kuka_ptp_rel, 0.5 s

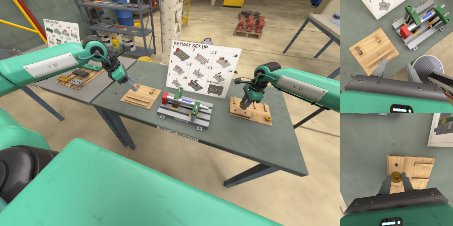R joints 92 31 -102 76 -86 79 -59, 700 -195 72, 0 0 -100, 97 24 0, 31. L joints 102 83 -95 121 -83 70 -8, 509 375 191, 30 -30 -90, -71 -71 0, 55. Torso joints 637. Base. Camera 127 29 562, 59 23 -78, 36 -93 0

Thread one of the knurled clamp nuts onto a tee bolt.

R: PTP_REL {A1 1.15, A2 -10.39, A3 2.41, A4 -0.97, A5 0.34, A6 2.66, A7 -9.43}
R: GRIP(0.0)
L: PTP_REL {A1 -0.07, A2 0.01, A3 -0.05, A4 0.05, A5 -0.09, A6 -0.10, A7 0.03}
SET_torso({t1 0.9})
